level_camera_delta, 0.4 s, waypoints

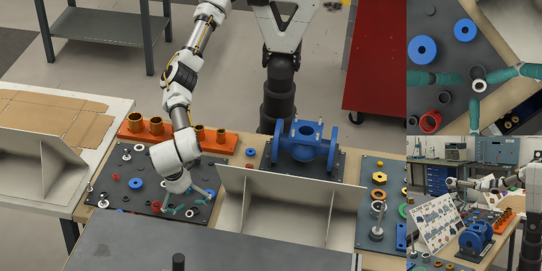R -64 1412 1333, 22 94 27, 17 23 -96, 36, tips 0 -24 168, 21 12 168, -21 13 168. Base. Camera 1445, -1 65 76, 100 2 0

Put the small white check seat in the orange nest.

R500508501513552512499t500499501i500500500m499500500 B500500500
